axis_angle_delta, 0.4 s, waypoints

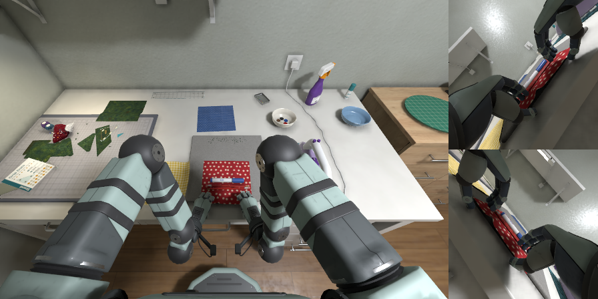R 396 -64 145, 53 16 -84, 80 25 55, 27, tips 12 20 104, 18 59 105, 3 59 105, -11 60 102. L 392 55 143, 51 -17 -84, -81 25 -54, 27, tips 12 -20 104, 18 -59 105, 4 -59 105, -10 -59 102. Base. Head 0 52. Camera 130 1 815, 61 0 -79, 0 -100 0

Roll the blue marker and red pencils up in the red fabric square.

right position: 0.8 -0.2 -0.1; rotation: -0.25 0.89 -0.38 11.5; gripper: 3.1; thumb: 0.0 -0.4 0.0; index: 0.0 0.3 0.0; middle: 0.0 0.2 0.0; ring: 0.0 0.3 0.0
left position: 1.2 0.0 -0.1; rotation: 0.26 0.89 0.38 11.4; gripper: 3.3; thumb: 0.0 0.3 0.0; index: 0.0 -0.2 0.0; middle: 0.0 -0.3 0.0; ring: 0.0 -0.3 0.0
base: 0.0 0.0 0.0
